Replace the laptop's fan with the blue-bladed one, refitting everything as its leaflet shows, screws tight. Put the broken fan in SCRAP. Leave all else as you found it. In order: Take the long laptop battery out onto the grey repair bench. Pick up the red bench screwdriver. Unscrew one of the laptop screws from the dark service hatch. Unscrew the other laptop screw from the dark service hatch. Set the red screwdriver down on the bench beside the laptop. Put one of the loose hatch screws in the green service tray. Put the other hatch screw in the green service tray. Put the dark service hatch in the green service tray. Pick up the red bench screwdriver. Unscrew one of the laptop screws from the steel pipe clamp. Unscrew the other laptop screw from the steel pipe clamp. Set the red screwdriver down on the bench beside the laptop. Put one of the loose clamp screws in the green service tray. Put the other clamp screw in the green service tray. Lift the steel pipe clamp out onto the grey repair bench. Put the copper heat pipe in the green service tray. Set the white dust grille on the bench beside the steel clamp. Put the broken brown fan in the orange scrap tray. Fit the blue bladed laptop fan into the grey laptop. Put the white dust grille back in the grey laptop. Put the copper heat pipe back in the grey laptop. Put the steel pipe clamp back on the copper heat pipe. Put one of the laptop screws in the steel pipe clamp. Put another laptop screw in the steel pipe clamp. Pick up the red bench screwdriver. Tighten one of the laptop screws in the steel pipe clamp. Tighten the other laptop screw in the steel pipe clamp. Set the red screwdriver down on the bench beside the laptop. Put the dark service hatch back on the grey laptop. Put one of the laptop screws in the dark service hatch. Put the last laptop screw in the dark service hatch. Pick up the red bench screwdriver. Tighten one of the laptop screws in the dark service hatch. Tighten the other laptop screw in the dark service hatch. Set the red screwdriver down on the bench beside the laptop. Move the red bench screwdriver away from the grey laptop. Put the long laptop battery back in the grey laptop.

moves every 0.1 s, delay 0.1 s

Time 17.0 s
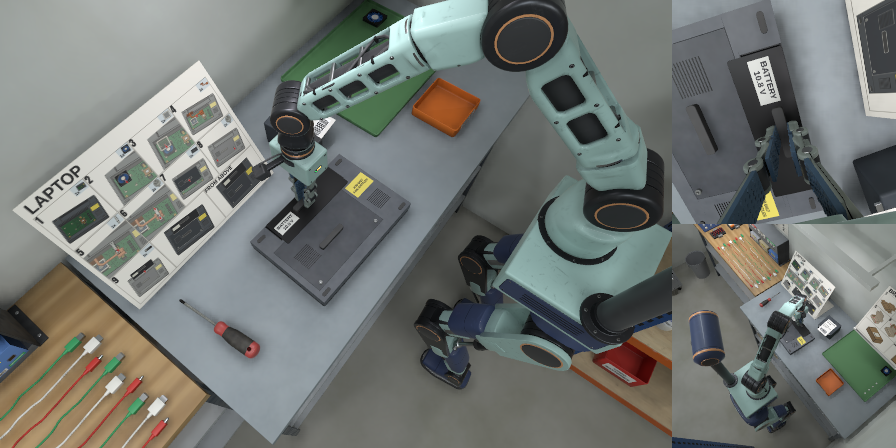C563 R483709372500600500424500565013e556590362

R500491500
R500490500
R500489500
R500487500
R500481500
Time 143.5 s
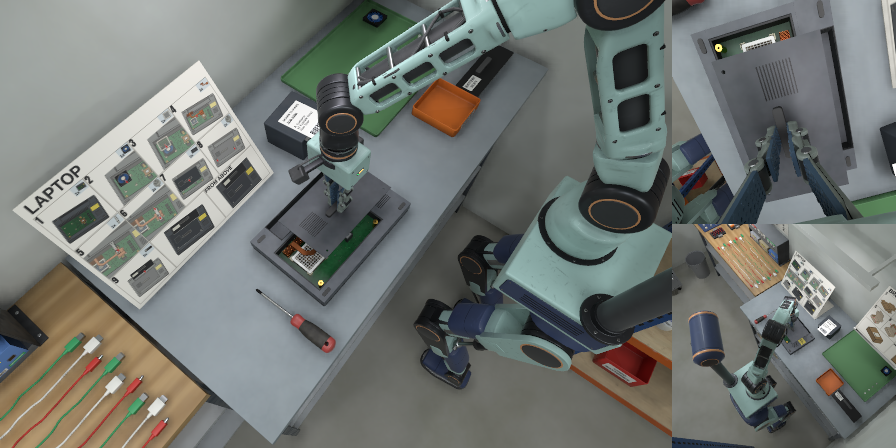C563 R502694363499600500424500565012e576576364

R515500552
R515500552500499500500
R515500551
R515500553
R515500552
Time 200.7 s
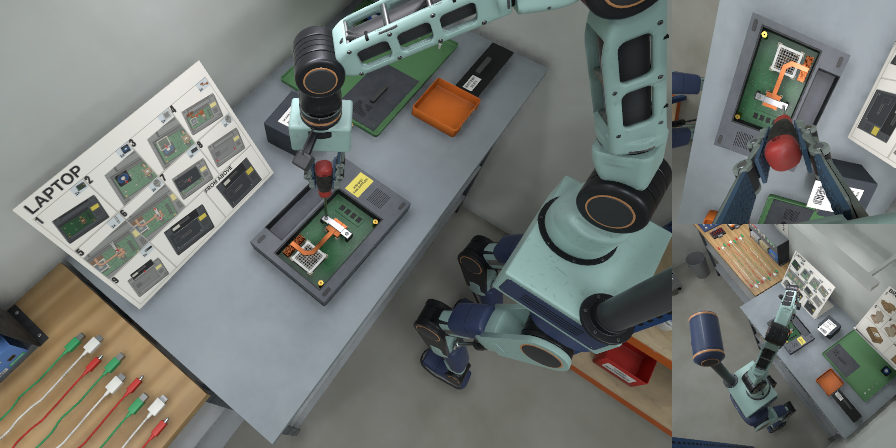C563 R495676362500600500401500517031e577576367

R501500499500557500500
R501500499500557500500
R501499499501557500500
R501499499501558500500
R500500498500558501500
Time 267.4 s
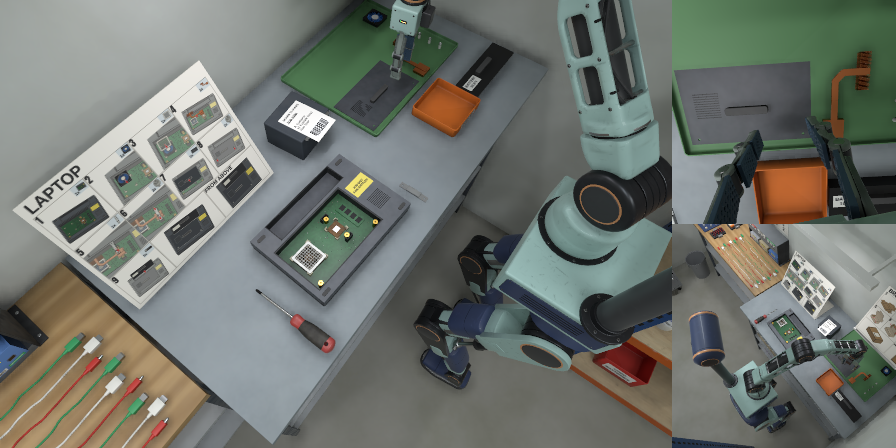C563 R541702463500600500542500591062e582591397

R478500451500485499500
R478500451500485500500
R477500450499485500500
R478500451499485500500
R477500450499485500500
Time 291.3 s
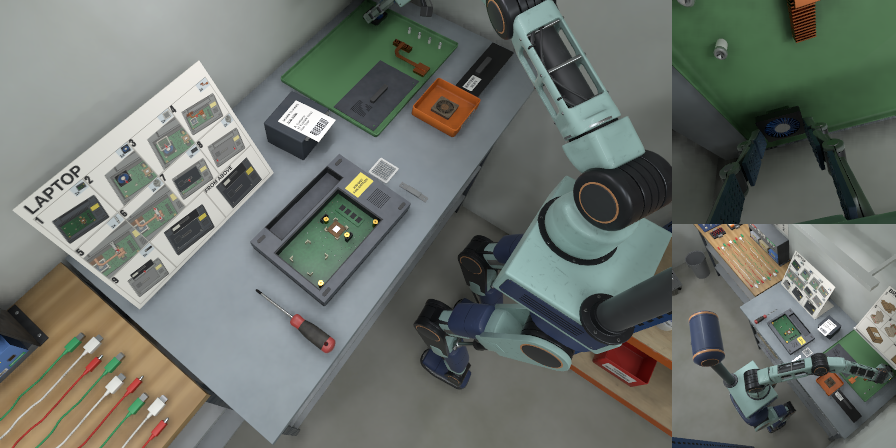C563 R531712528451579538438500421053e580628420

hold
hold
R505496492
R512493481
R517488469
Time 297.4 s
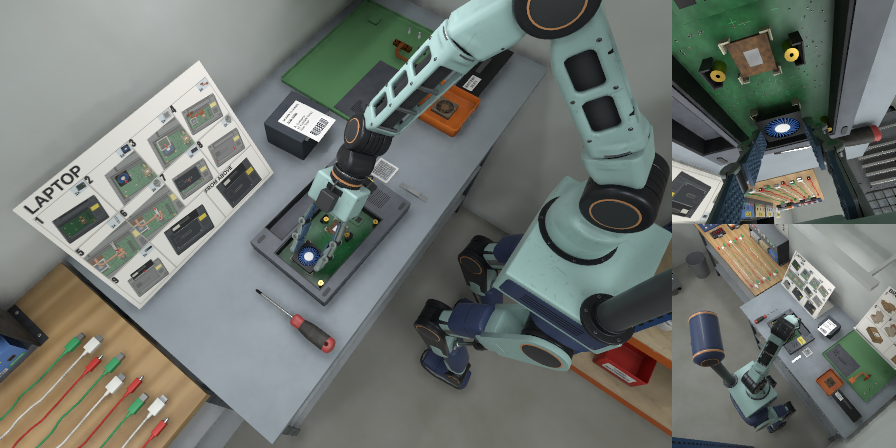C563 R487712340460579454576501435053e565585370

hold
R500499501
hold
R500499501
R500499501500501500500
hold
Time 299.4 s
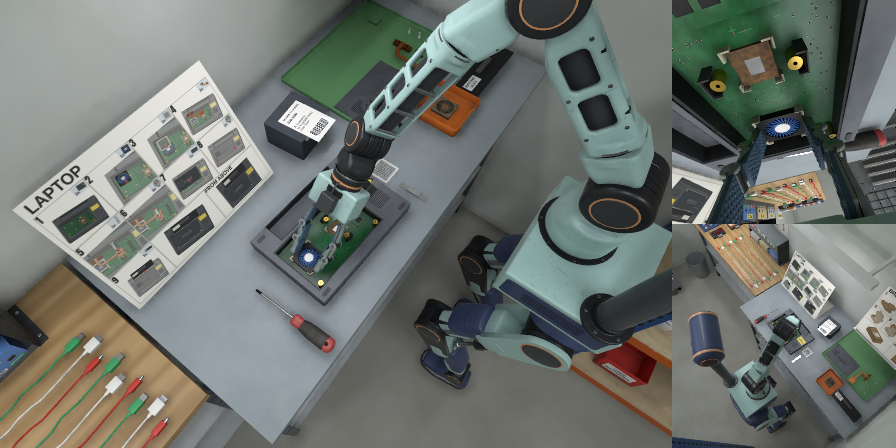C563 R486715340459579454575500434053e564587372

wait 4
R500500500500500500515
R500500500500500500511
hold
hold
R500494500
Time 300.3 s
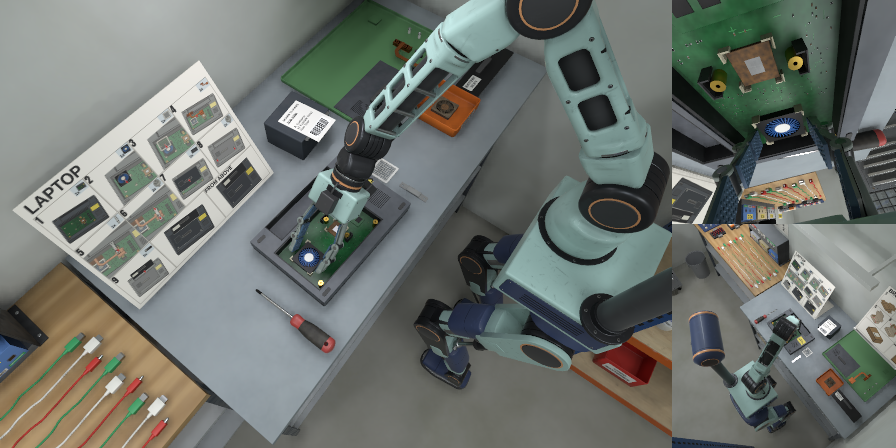C563 R486715340459579454575500434064e564586372

R500484500
R504476504501498500500
R509472512502494500500
R513476517506485500497
R513487517513473501497
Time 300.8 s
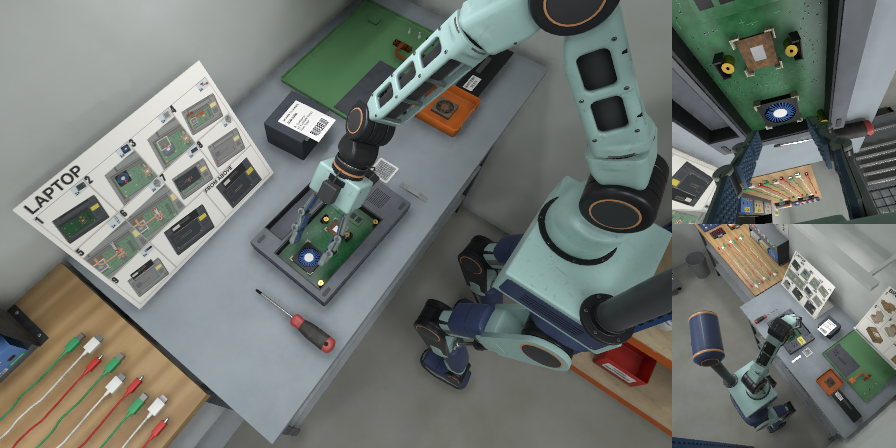C563 R488706343461579454578502437064e569581367

R513496517517465501500
R514499519518462501500
R516500522519461501500
R518501524519461501500
R518501525519461501500
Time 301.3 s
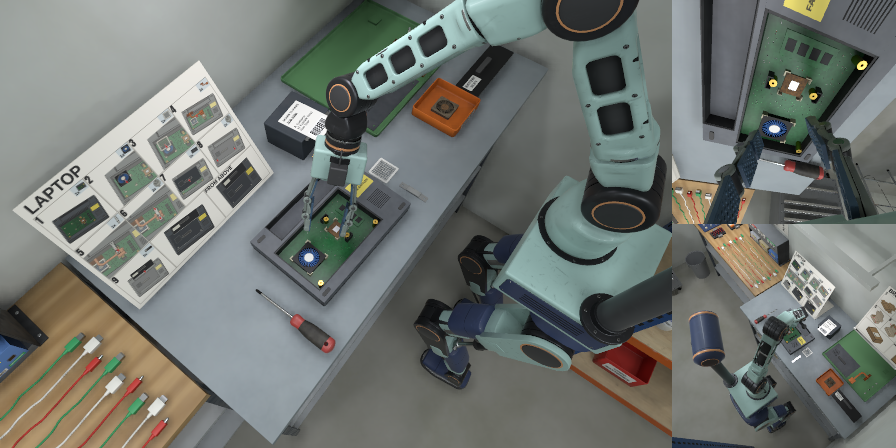C563 R496702353485592463599514496061e570579362

R518500526518462501500
R518500526518462501500
R518501525519462501500
R518500525515461502500
R519500525508459501500
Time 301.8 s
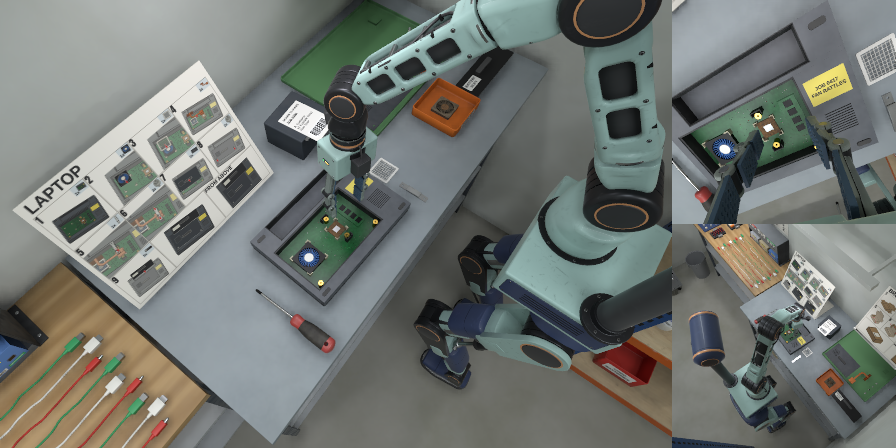C563 R506702367500600492576505565061e572576357

R519500526503458500500
R519501526501458500500
R519500525500458500500
R519500525500458500500
R518501524500458500500
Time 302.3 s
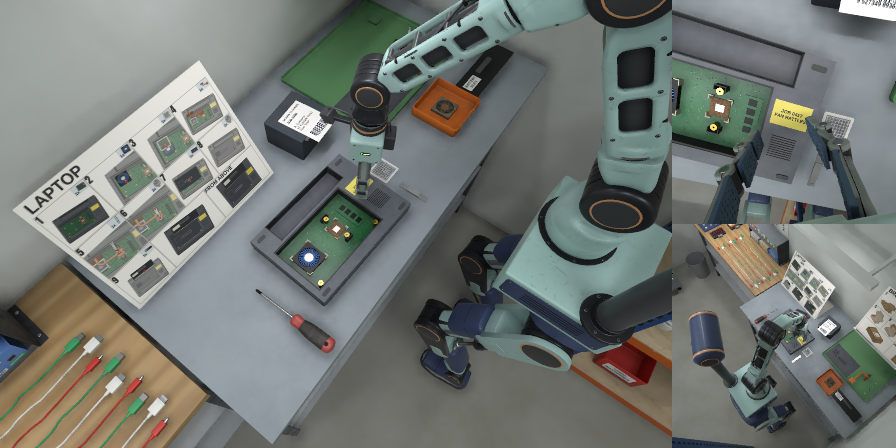C563 R517702380500600500507500600061e580573362

R517502522500458500500
R515502520500458500500
R513503518500458499500
R512510517500466499500
R513521517500480500500
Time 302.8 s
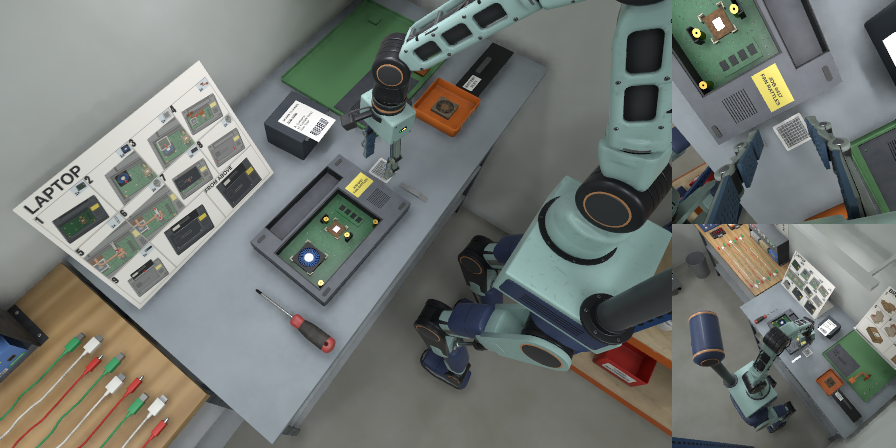C563 R525703392500600500434500575061e586573370

R511525513500493500500
R505523507500498500500
R500516501
hold
hold
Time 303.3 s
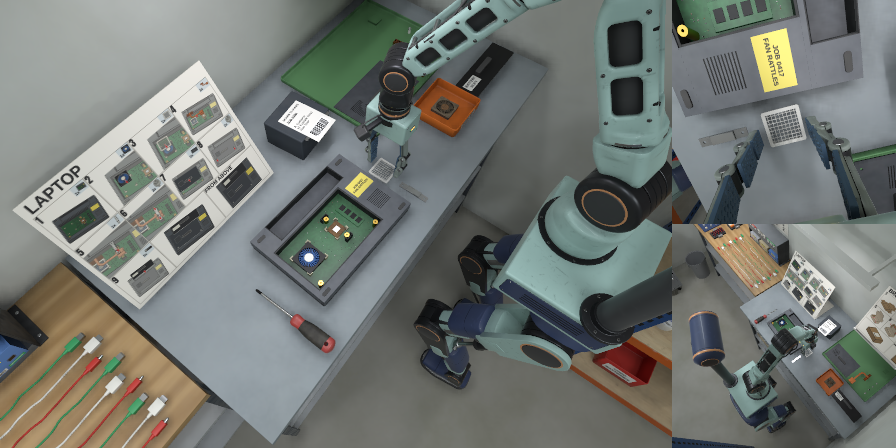C563 R529714398500600499421501561061e583577377

hold
R501504500
R501508500
R500509500
R499507501
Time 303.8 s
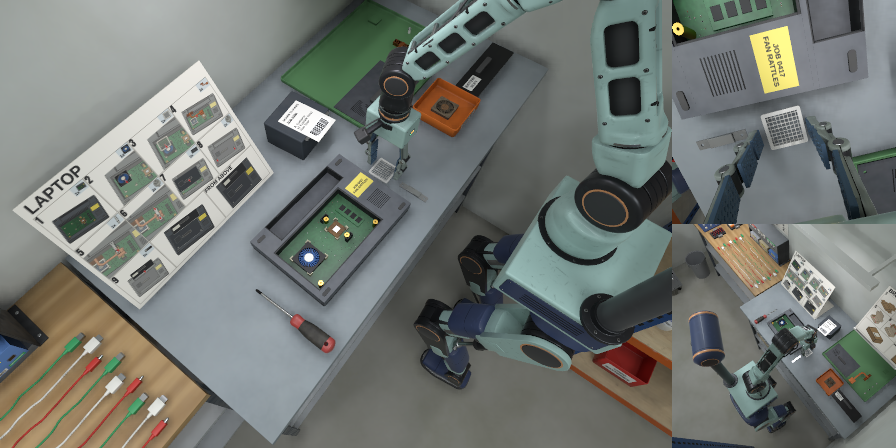C563 R530716397500600500421500562061e582578378

R500504501
hold
hold
R500500500500500500490
hold
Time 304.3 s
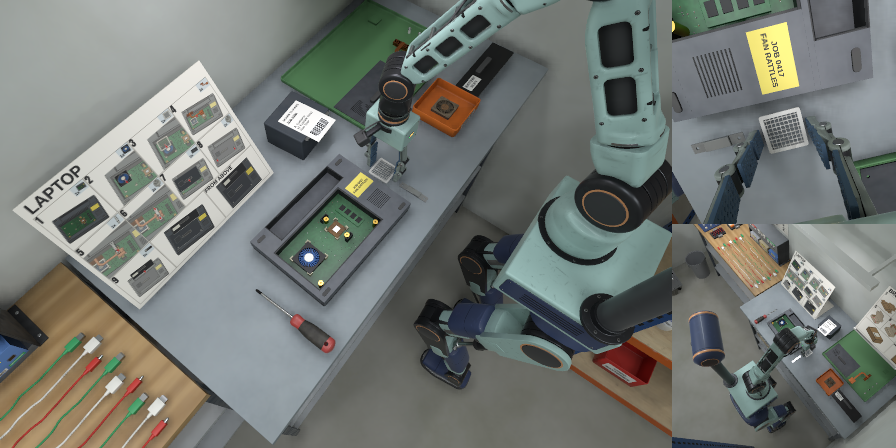C563 R530718398500600500421500562061e581579379

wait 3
R500500500500500500497
hold
hold
R500490499
R499478498
R494468492
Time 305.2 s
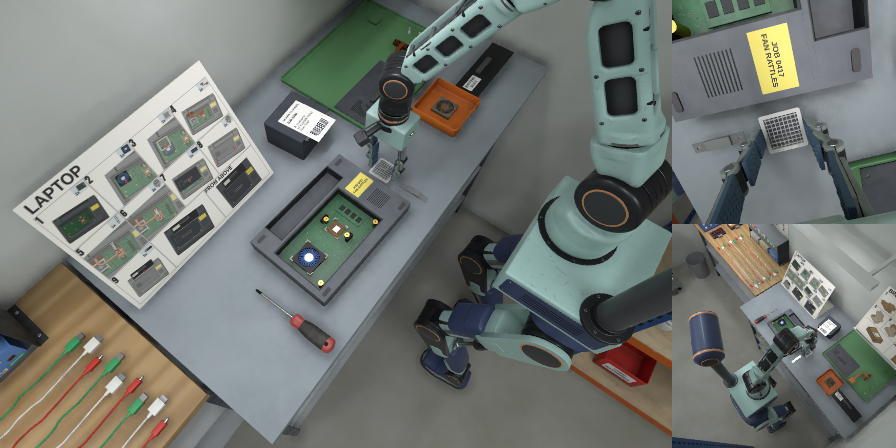C563 R529716397500600500421500562053e582578378

R487465483
R479475472500501500500
R471487462
R467496458500501500500
R467499456
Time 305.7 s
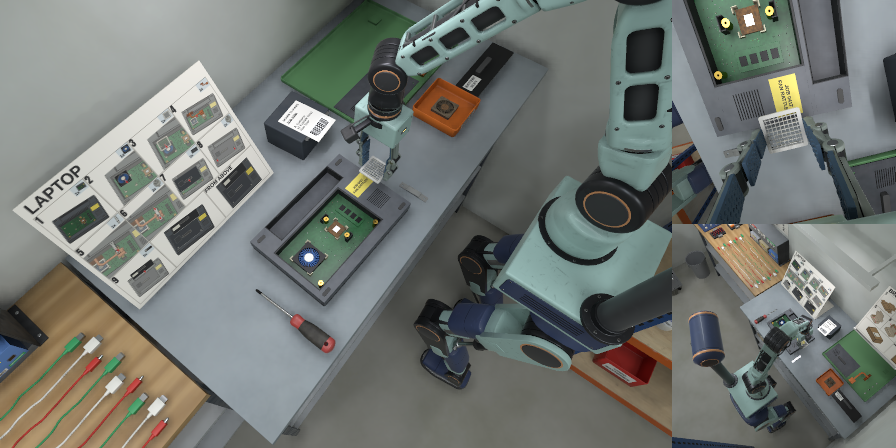C563 R521702386500600500422500562053e584573369

R468500456500501500500
R467500456
R467501457500501500500
R468501457
R467501456499501501500
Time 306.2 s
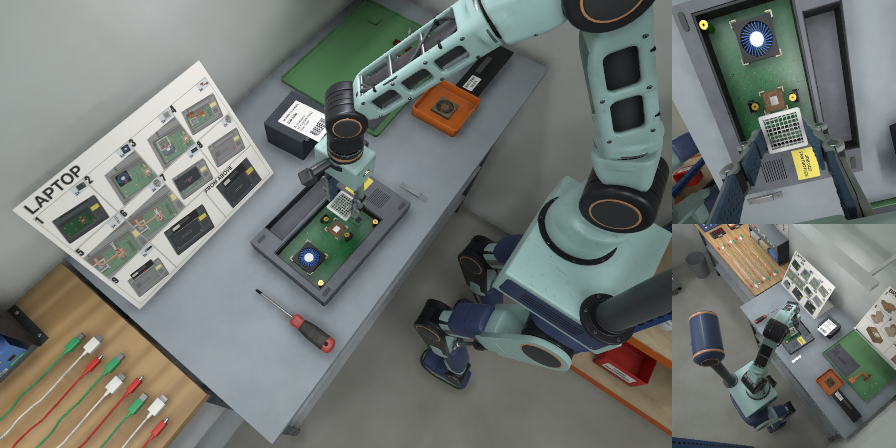C563 R503702362501600501423500564053e572578363

R468502458500501501500
R471509462500501501500
R475515467
R486519482
R496518494
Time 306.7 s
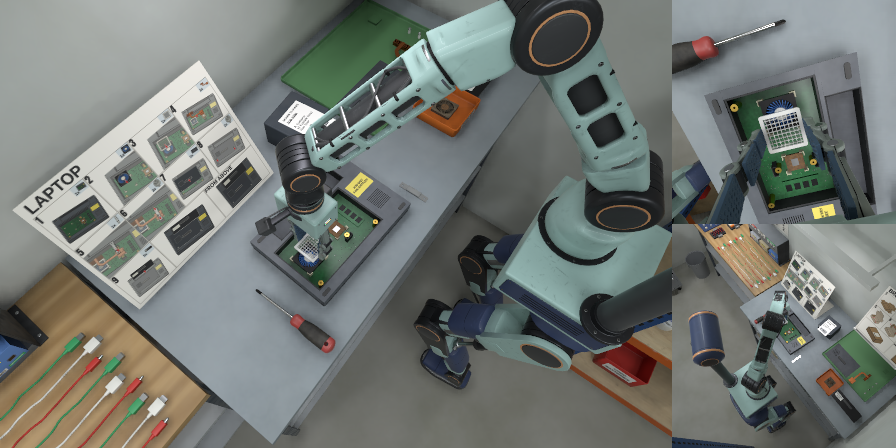C563 R487705340501600501424500565053e558586355

R500511501
hold
R500500500
hold
hold
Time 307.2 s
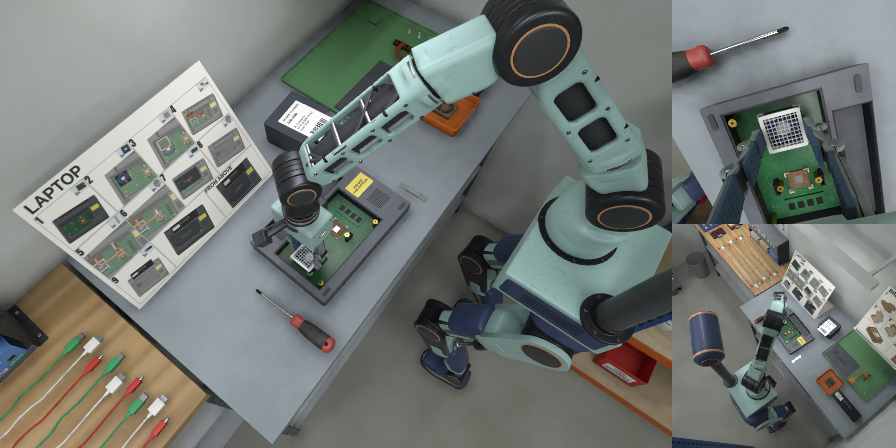C563 R485711339500600500424500565053e555589355

R501501501
R501503501
R501504500
R500504500
R500504500
R500505500
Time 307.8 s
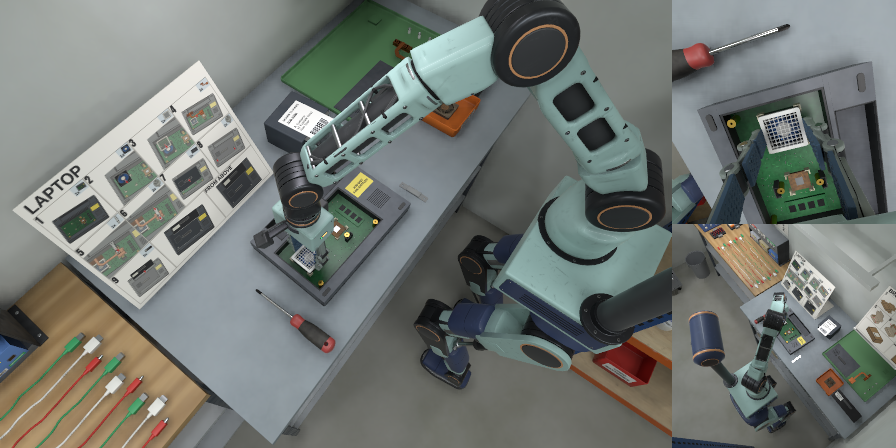C563 R486712339500600500424500565053e554589355

R500505500
R500504500
R500500500
hold
hold
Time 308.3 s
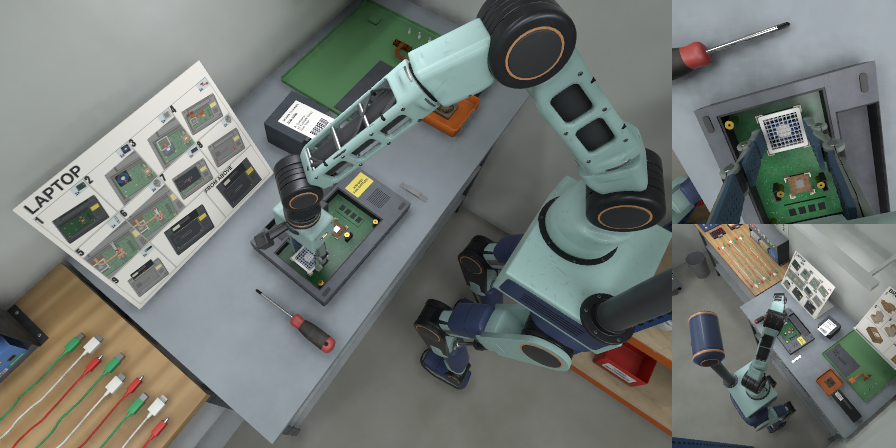C563 R486713339500600500424500565053e554590355

hold
hold
hold
R500500500500500500509
hold
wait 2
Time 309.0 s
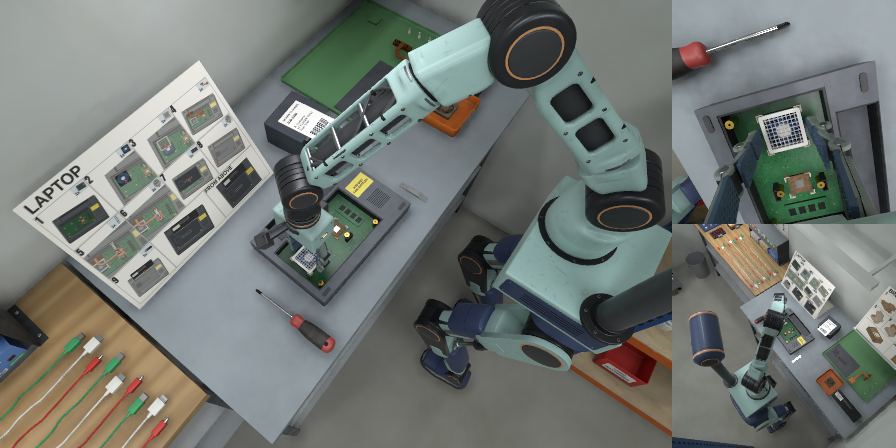C563 R486713339500600500424500565062e554590355

R500499500
R500490500
R500480501500500500464
R506475514500503500500
R513477530500508500500
R519484542500512500500
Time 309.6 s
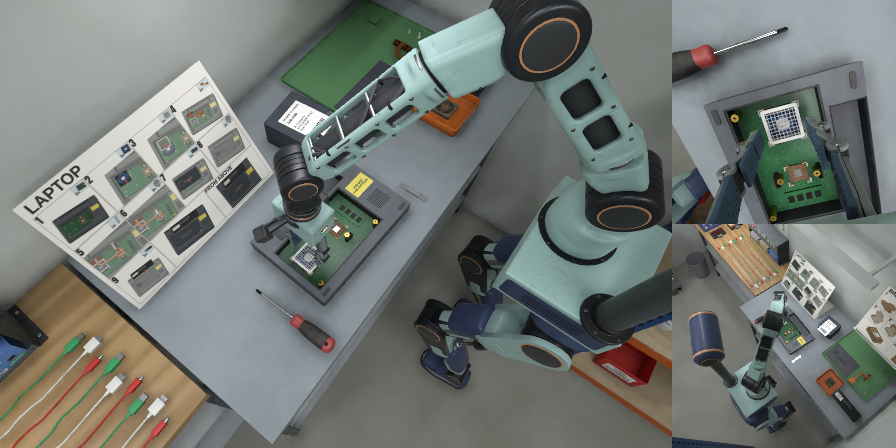C563 R487706341500600500425500566053e558586355

R521493546500515499500
R522498549500516499500
R522500551500516499500
R522500549500515500500
R522500549500514500500
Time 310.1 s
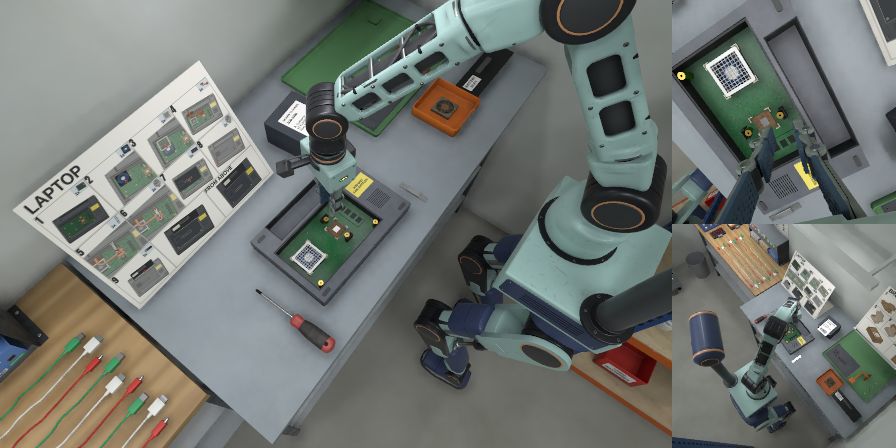C563 R498702367500600500446500584026e569580363

R523500549500515499500
R522500549500515499500
R521500549501515500500
R522500550501515500500
R522500549500515500500
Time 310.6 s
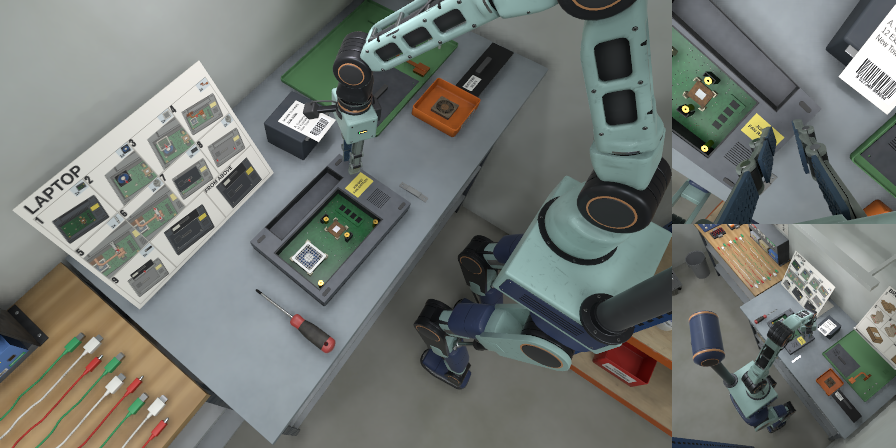C563 R510702394500600500471500596026e576578370

R522500550500515500500
R522500550501515500500
R523500550501515499500
R522500550500515499500
R522501549500514500500
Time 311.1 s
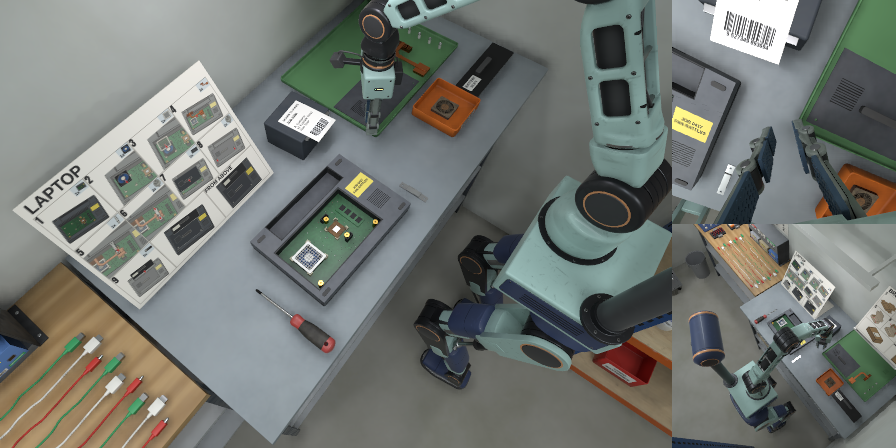C563 R523702421500600500499500600026e580580379

R522501549501514500500
R522500549501515500500
R522500550501515500500
R522500549500515500500
R522500550500515500500
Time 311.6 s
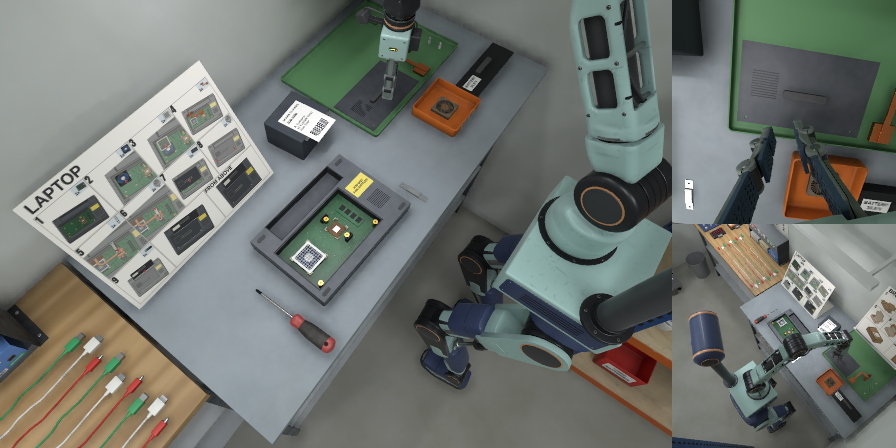C563 R535702448500600500527500596026e582586390

R522500550501515500500
R522501550501516500500
R521503548501516500500
R520510544501514500500
R517516537501510500500
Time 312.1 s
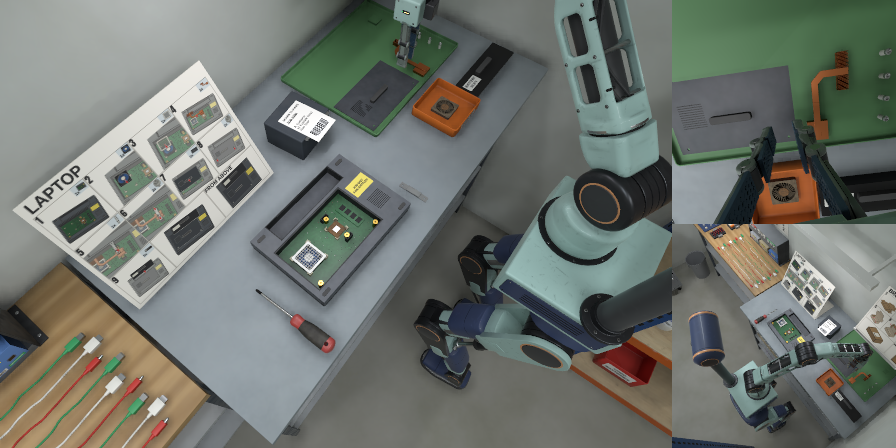C563 R547702475500600499554500584026e584597404

R510520523501506500500
R503519508
R499512500
hold
hold
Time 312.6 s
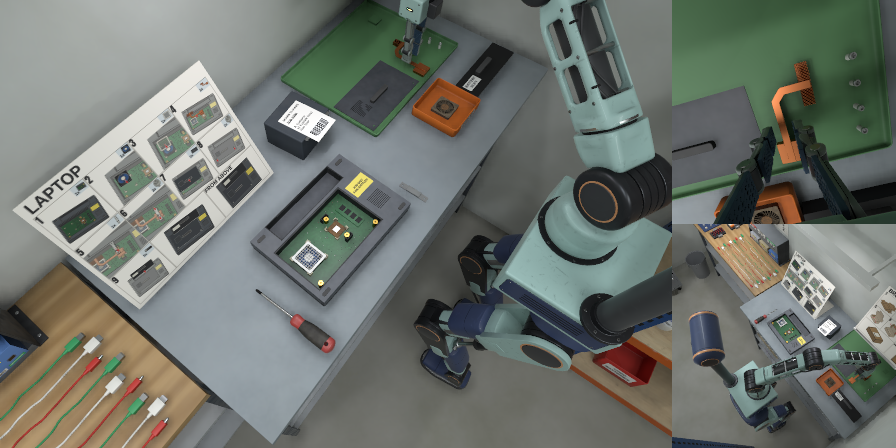C563 R552711485500600500562500578026e584606411

hold
R500504500
R500508500500499500500
R500509500
R500507500
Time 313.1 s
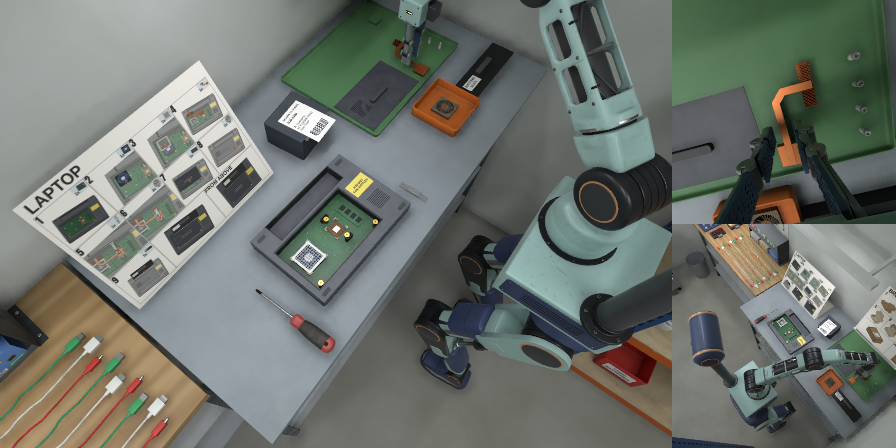C563 R552713485500600500562500579026e584607411

R500504500
hold
hold
R500500500500500500474
hold
hold
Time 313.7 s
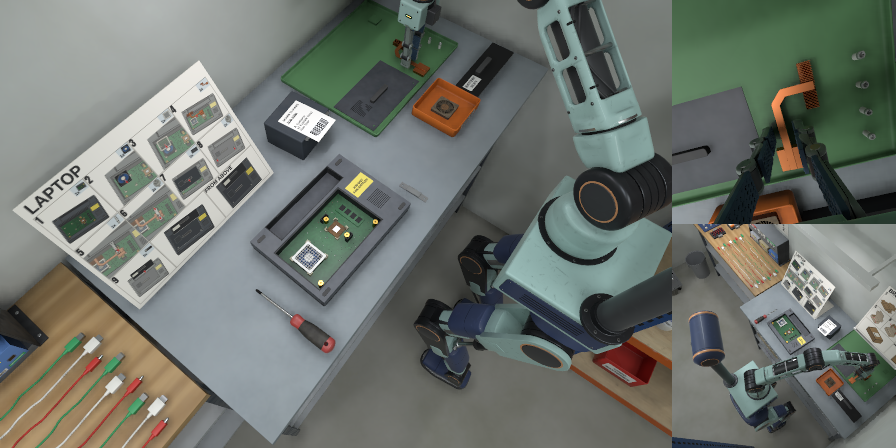C563 R552715485500600500561500579026e583608412

hold
hold
hold
hold
hold
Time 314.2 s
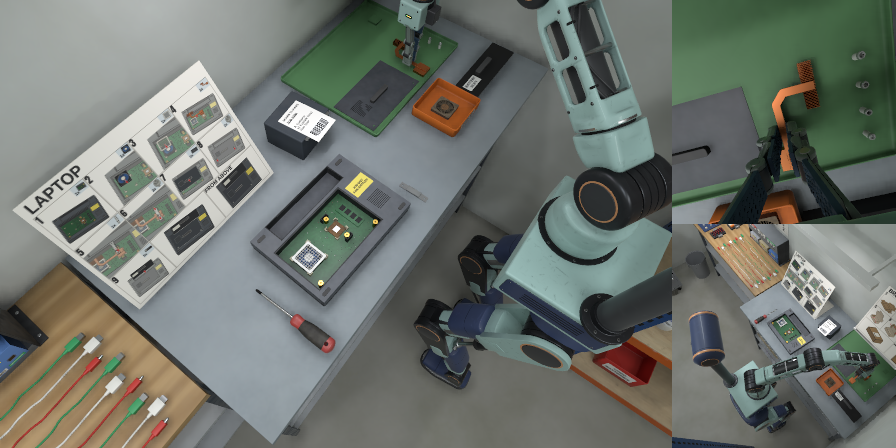C563 R552715485500600500561500579010e583608412

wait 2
R500489500
R499478498
R494470486500497500500
R488472472500493500500
R483480461500488500500
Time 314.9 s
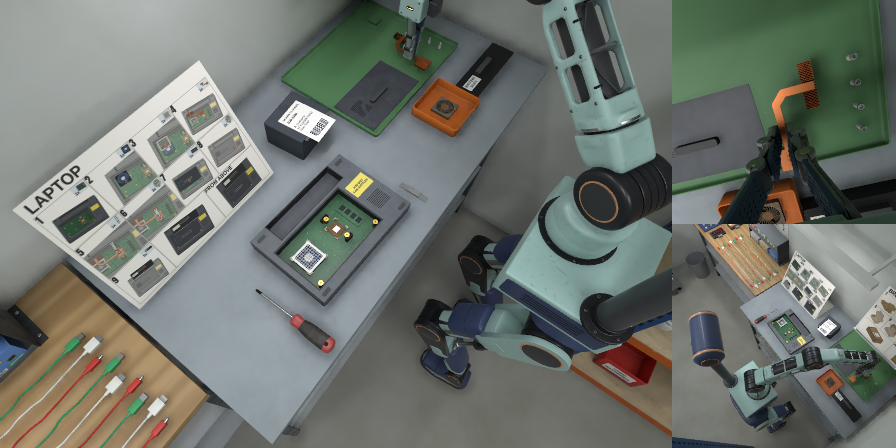C563 R551707483500600500560500580009e584603409

R480490452499483499500
R479498449499482499500
R479499449499483500500
R480499450499484500500
R479500450499484500500
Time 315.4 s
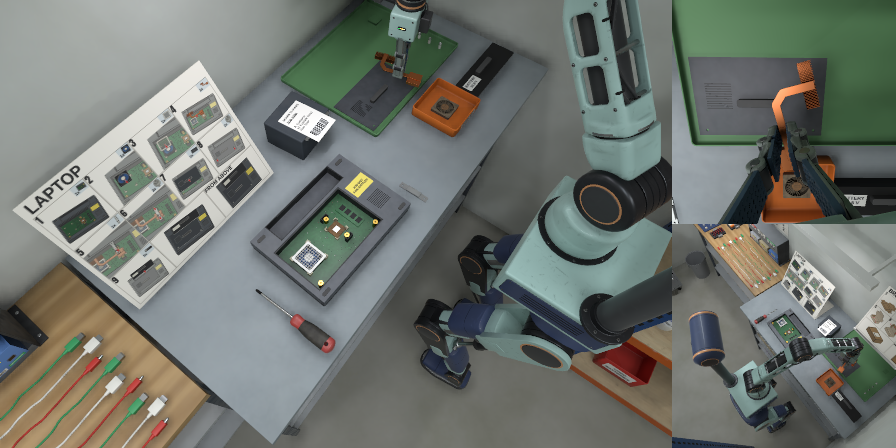C563 R540702458500600500535500594009e583588395

R479500450500484500500
R479499450500484500500
R479499450499484500500
R479500449499484500500
R479500451499484500500
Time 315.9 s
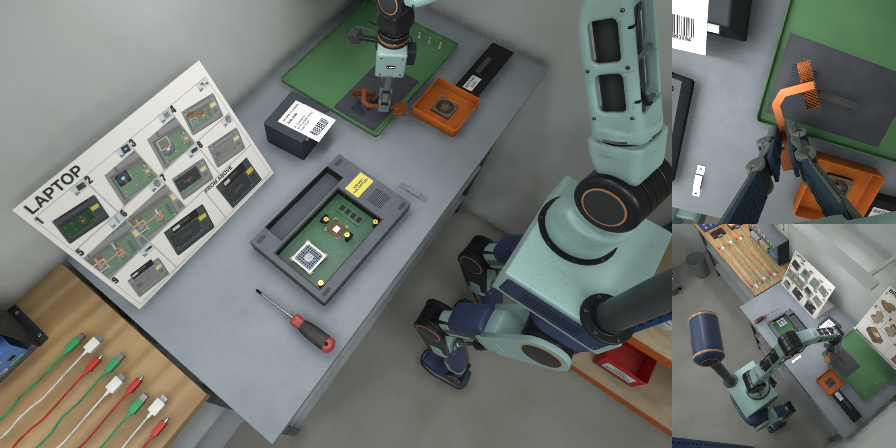C563 R528702430500600500505500600009e582581382

R479499450500484500500
R479500450500484500500
R479500450499484500500
R479500450499484500500
R480500450499484500500
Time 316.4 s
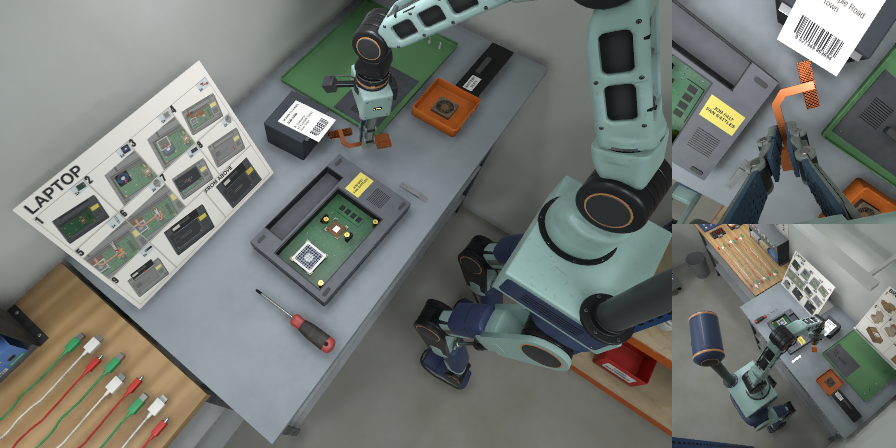C563 R517702403500600500475500597009e579577373

R479499449500484500500
R479499450500484500500
R479500450499484500500
R479500450499484500500
R479500450500484501500
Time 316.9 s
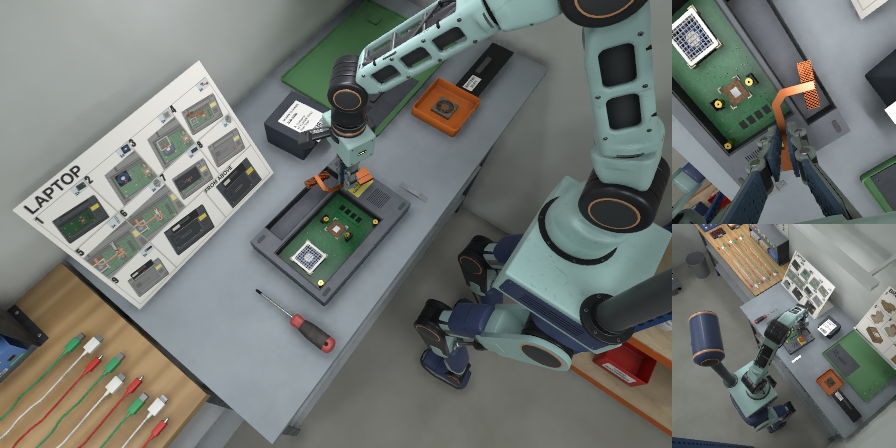C563 R505702375500600500447500585009e573578365

R479502451500483501500
R481508455500485500500
R483514462499489500500
R490517477499494501500
R497517492
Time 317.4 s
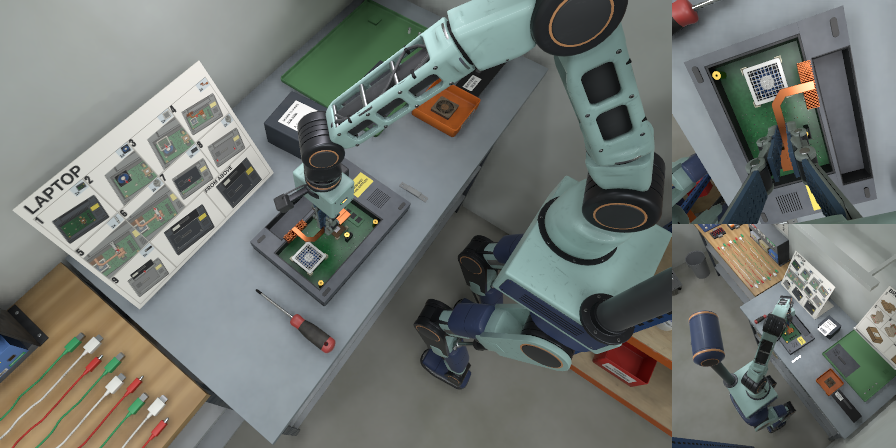C563 R494705350501600500426501567009e564582359

R500511501
R501504501
hold
hold
hold
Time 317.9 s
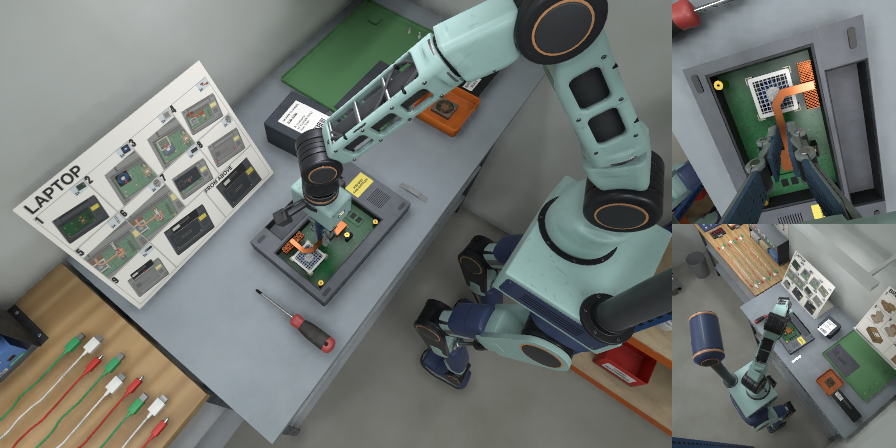C563 R494710348500600500424500565009e561584359

R501501501
R501502501500499500500
R501504500
R500504500
R500505500
R500505500
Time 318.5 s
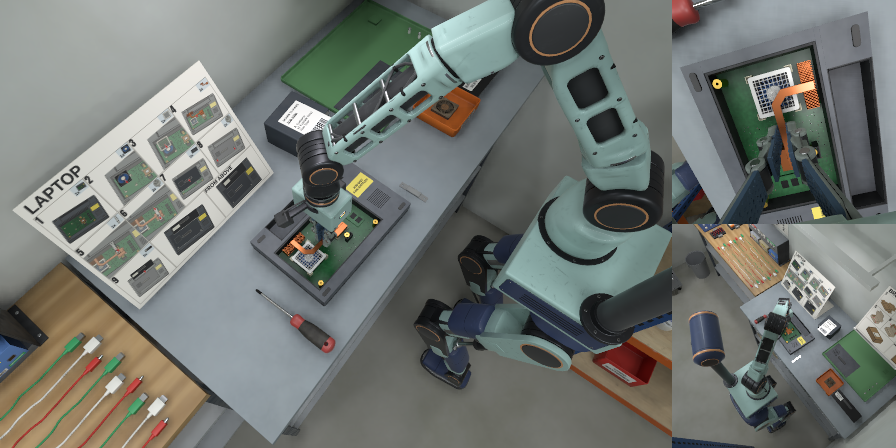C563 R494712349500600500424500565009e560585359

R500505500
R500504500
R500500500
hold
hold
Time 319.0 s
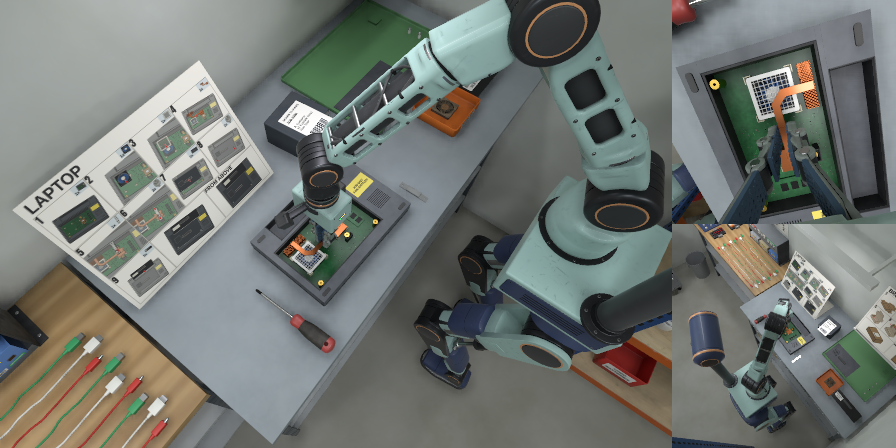C563 R494713349500600500424500565009e560586359

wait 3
R500498500
R500489500
R500480500
R500482500
R500491500
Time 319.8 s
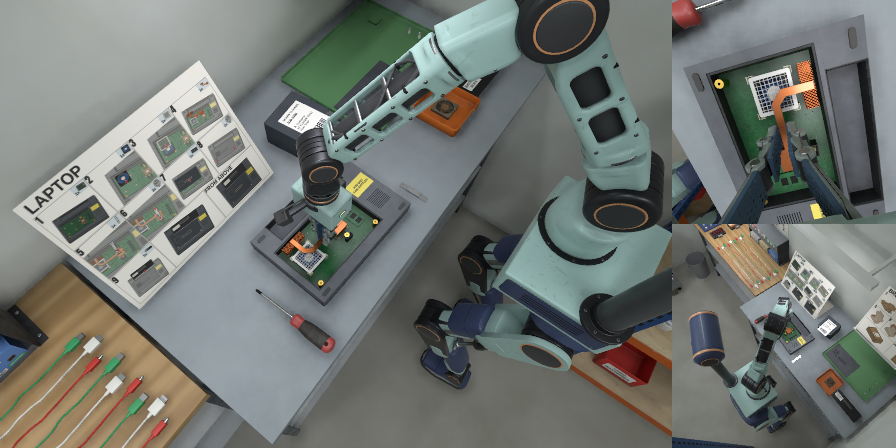C563 R494709349500600500424500565009e562584359

R500503500
R500512500
R500511500
R500504500
hold
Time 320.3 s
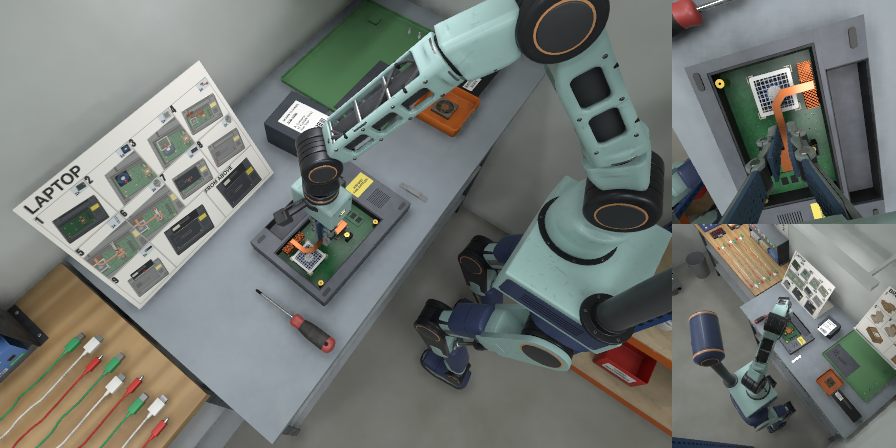C563 R494710349500600500424500565009e561584359

hold
hold
R500501501
R500503501
R500504500
R500504500
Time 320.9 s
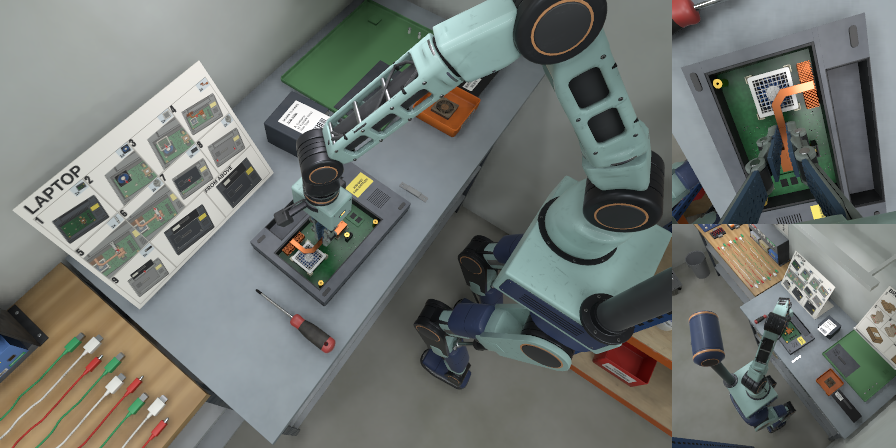C563 R494711349500600500424500565009e561585359

R500504500501500500500
R500505500
R500505500
R500505500
R500500500
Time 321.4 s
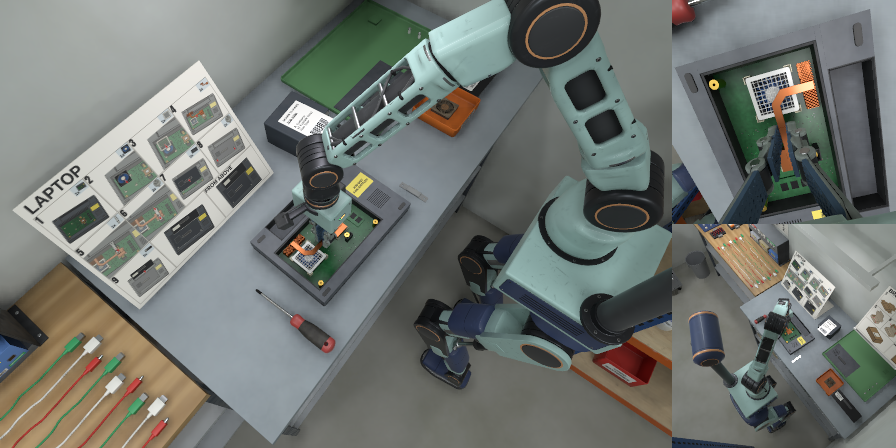C563 R494713349500600500424500565009e559586359

hold
hold
hold
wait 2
R500489500
R500480500
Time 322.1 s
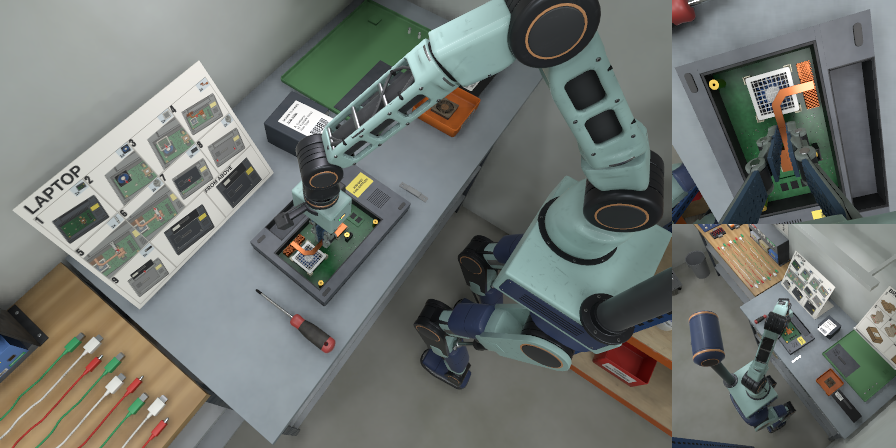C563 R494713349500600500424500565009e560585359

R500480500
R500490500
R500503501
R500513500
R500511500
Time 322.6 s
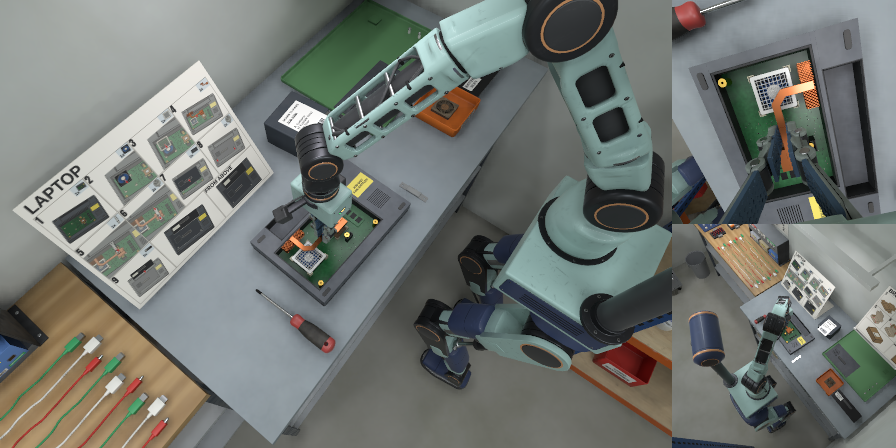C563 R494708349500600500424500565009e562583358

hold
hold
R500500500
R500502500
R500503500
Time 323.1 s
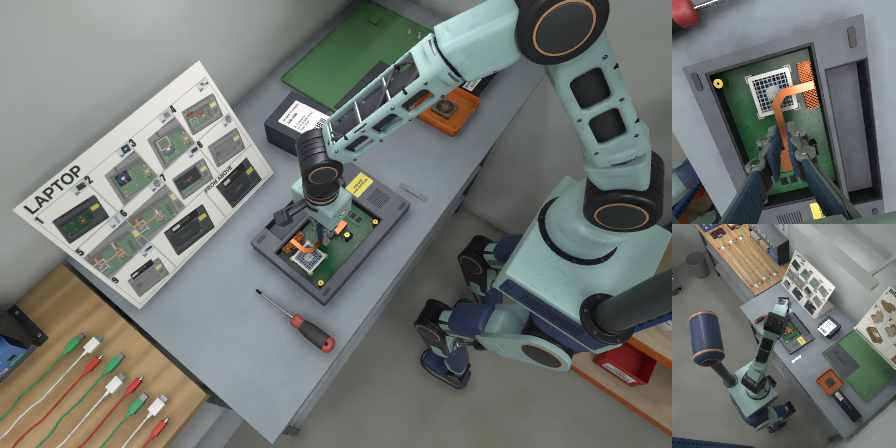C563 R494710349500600500424500565009e561584359

R500504499
R500504499
R500504500
R500504501
R500505500
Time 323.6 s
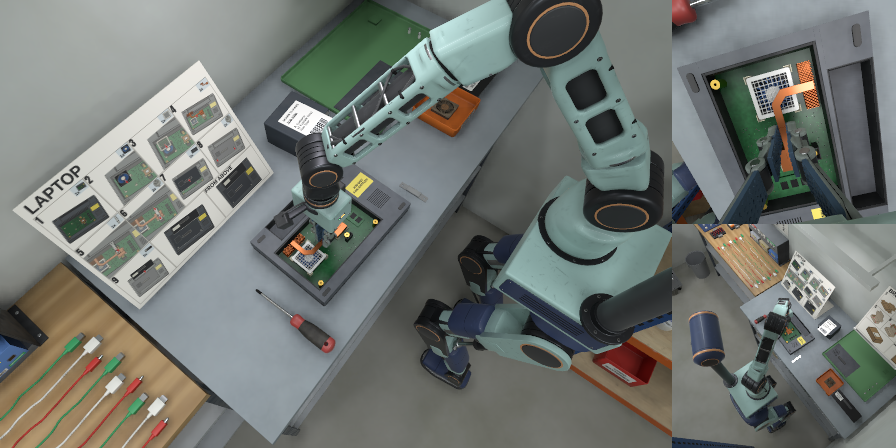C563 R494713349500600500424500565009e560585359

R500505500
R500500500
hold
hold
hold
hold
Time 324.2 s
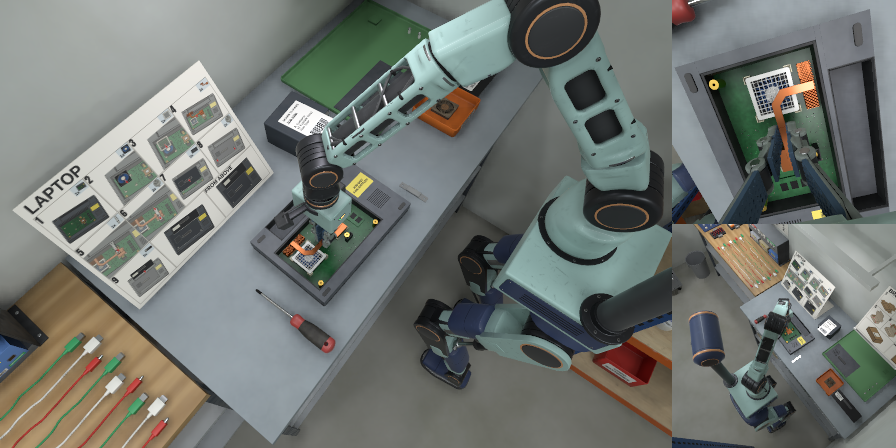C563 R494713349500600500424500565009e559586359

hold
R500489500
R500480500
R500481500
R500490500
R500503500
